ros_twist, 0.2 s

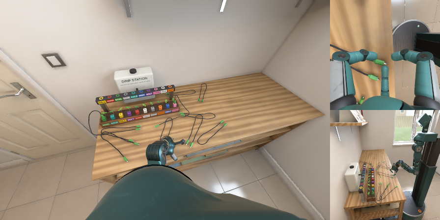R 318 -97 28, -1 -17 -99, -82 56 -9, 35, tips 0 -28 138, 21 12 138, -21 12 138. Base. Camera 104 -18 708, 62 -15 -77, -24 -97 0

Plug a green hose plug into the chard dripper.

twist: {linear: {x: 0.015, y: 0.019, z: 0.013}, angular: {x: 0.19, y: -0.02, z: 0.06}}
gripper: {position: 0.030}
thumb: {thumb_x: 0.000, thumb_y: 0.049, thumb_z: -0.007}
index: {index_x: -0.046, index_y: -0.026, index_z: 0.001}
middle: {middle_x: 0.048, middle_y: -0.027, middle_z: 0.001}
cmd_vel: {linear: {x: 0.000, y: 0.000}, angular: {z: 0.00}}
